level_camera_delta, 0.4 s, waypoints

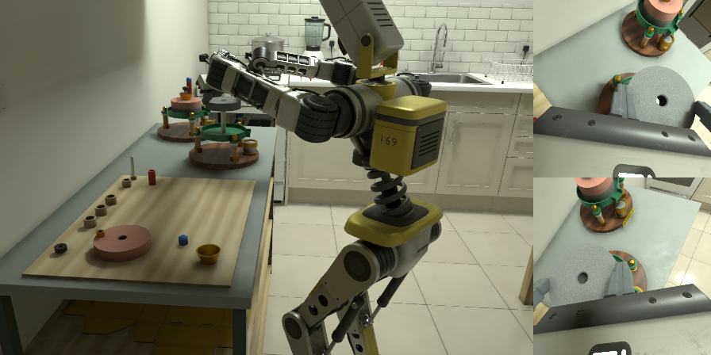R -92 342 1679, -37 74 56, 83 0 56, 0. L -212 341 1597, -39 75 53, 82 2 58, 0. Base. Camera 575, 1 37 93, 100 -2 0

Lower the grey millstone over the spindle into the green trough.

R497508496500499502501 L505509502502502499501 B500500500
